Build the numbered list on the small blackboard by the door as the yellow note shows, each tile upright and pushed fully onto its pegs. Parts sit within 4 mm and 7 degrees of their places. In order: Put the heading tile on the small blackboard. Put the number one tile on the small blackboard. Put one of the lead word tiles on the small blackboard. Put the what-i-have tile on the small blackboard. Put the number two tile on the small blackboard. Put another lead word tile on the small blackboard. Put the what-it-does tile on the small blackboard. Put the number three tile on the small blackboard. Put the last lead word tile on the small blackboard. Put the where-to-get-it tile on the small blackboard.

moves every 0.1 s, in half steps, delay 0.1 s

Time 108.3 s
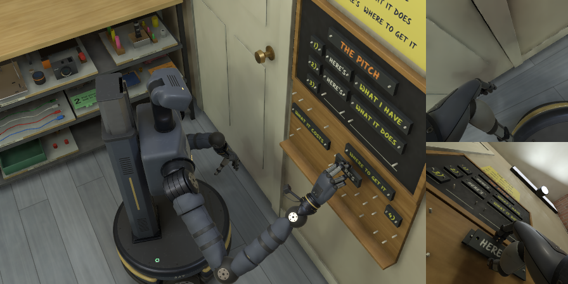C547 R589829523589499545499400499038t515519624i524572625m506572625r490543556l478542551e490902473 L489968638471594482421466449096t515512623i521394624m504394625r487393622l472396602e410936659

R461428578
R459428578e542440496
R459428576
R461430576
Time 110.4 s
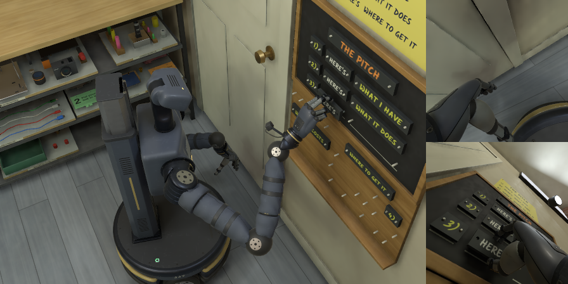C547 R578796563589499546499400499038t515519624i524572625m506572625r490543556l478542551e518877485 L489968638471594481421466449096t515512623i521394624m504394625r487393622l472396602e410936659

R509498504
R509500506
R509500506
R509498506
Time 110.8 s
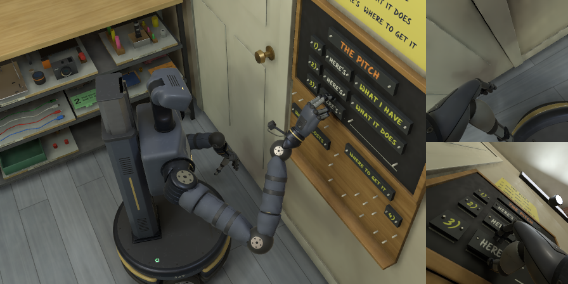C547 R580796564589499546499400499038t515519624i524572625m506572625r490543556l478542551e519877487 L489968638471594482421466449096t515512623i521394624m504394625r487393622l472396602e410936659

R508498503
hold
hold
R502502500t502523495i499489498m500489497
R500502500t500508499i500496499m500496499
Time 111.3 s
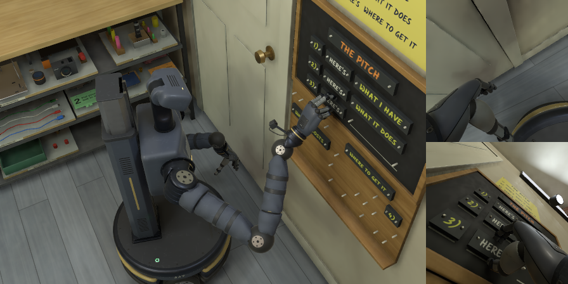C547 R581796564589499546499400499038t515519624i524572625m506572625r490543556l478542551e519877488 L489968638471594482421466449096t515512623i521394624m504394625r487393622l472396602e410936659

Rt500499500i500501500m500501500
R498500500t500498500i500502500m500502500
R498500500t500497500i500503500m500503500e497494493
R498500498t500496500i500504500m500504500e496494491
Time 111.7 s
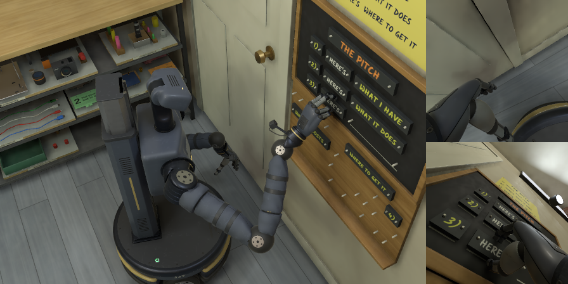C547 R581796564589499546499400499042t515517625i524574626m506574626r490543556l478542551e519877488 L489968638471594481421466449096t515512623i521394624m504394625r487393622l472396602e410936659

Rt500490500i500511500m500511500r500498503l501498504e498498498
Rt500493500m500509500r500497504l500499503
Rr500498507l501498506
R498500500l500499503
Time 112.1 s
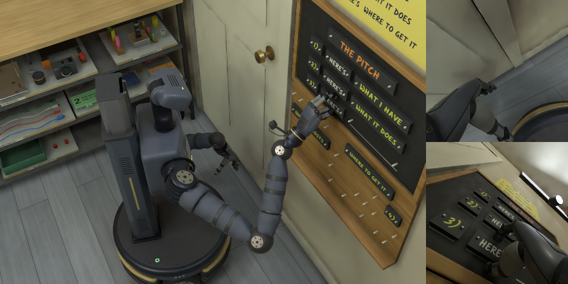C547 R581796564589499546499400499059t515509625i524583626m506583626r490541559l478540553e519877487 L489968638471594481421466449096t515512623i521394624m504394625r487393622l472396602e410936659

Rr500499503l500500503
R494500497r500500502l500500502
R489500496r500500502
R479500490t500501500r500500502
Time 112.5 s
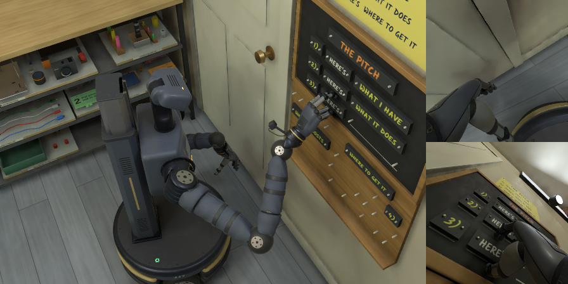C547 R580796564589499546499400499062t515508625i524585626m506585626r490540564l478540557e518877487 L489968638471594481421466449096t515512623i521394624m504394625r487393622l472396602e410936659

R474500485r500500502l501500501
R475506473
R479514459
R496530442
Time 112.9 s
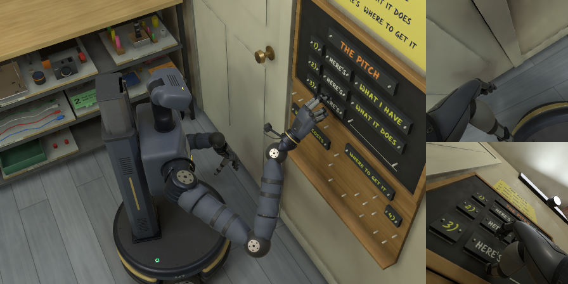C547 R576796560589499546499400499061t515509625i524585626m506585626r490540566l479540559e515877482 L489968638471594481421466449096t515512623i521394624m504394625r487393622l472396602e410936659

R515542430l500499501
R529550420
R538552417
R542554418
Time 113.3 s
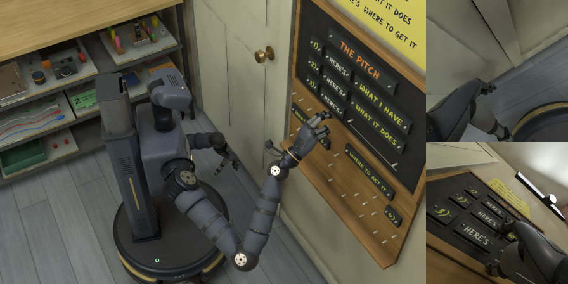C547 R578805546589499546499400499061t515509625i524585626m506585626r490540566l479539560e504883472 L489968638471594481421466449096t515512623i521394624m504394625r487393622l472396602e410936659

R544554419
R544554419
R543554421
R544552425
